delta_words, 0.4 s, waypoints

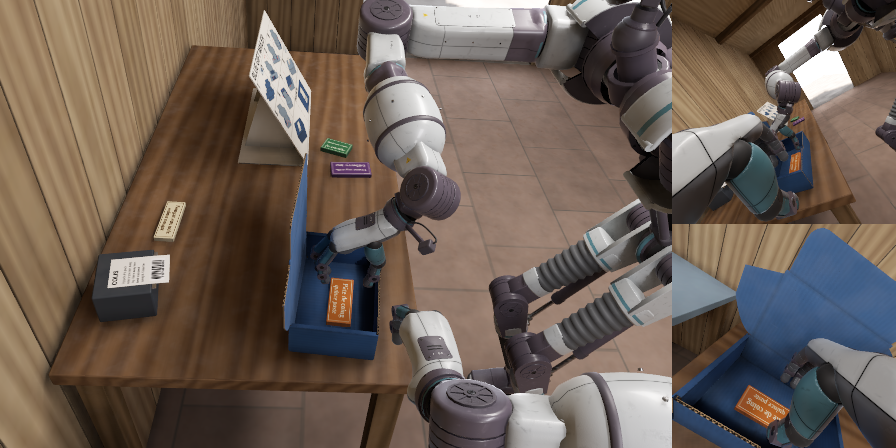R 78 803 732, -6 100 1, -100 -6 8, 65, tips 22 15 154, 30 101 155, 6 101 154. L 163 679 457, -4 93 37, 18 37 -91, 54, tips 21 -21 154, 30 -95 155, 6 -95 155. Base. Camera 1673, 5 67 74, 100 -7 0

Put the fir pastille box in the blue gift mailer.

R right 14 up 47 away 63 ccw 9 open 10t500495500i500505500m500506500 L right 0 open 1t500500499i500500500m500500500 B500500500
